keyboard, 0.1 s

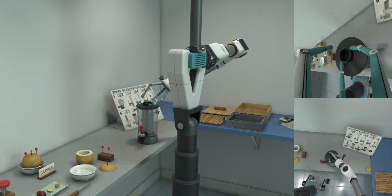R 2 462 2041, -77 61 -19, 59 79 16, 64, tips 0 -46 199, 31 14 201, -32 13 200. Base. Camera 716, 0 21 98, 100 0 0

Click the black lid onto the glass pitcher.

> r2 x15 index 6 1 1 middle -5 2 1
